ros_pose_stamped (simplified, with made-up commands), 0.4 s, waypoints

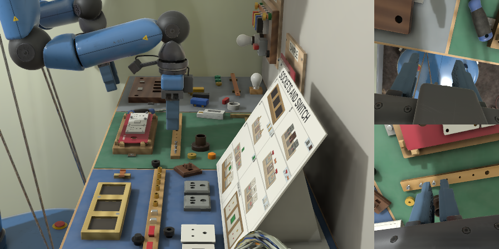R 455 -218 62, 0 0 -100, 1 100 0, 14. L 280 75 75, 26 0 -97, 0 -100 0, 54. Base. Camera 483 -1483 510, 0 94 -34, 100 0 1
right_pose: {position: {x: 0.4547, y: -0.2178, z: 0.0616}, orientation: {x: -0.004, y: -1.000, z: -0.002, w: 0.001}}
right_gripper: {position: 0.0137}
left_pose: {position: {x: 0.2796, y: 0.0745, z: 0.0749}, orientation: {x: -0.991, y: 0.002, z: -0.131, w: 0.000}}
left_gripper: {position: 0.0538}
base: {forward: 0.0000, left: 0.0000, turn_left: 0.000}

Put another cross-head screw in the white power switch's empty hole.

right_pose: {position: {x: 0.4589, y: -0.2243, z: 0.0562}, orientation: {x: -0.003, y: -1.000, z: 0.000, w: 0.000}}
left_pose: {position: {x: 0.2794, y: 0.0746, z: 0.0749}, orientation: {x: -0.991, y: 0.001, z: -0.131, w: 0.000}}
base: {forward: -0.0001, left: 0.0000, turn_left: 0.000}
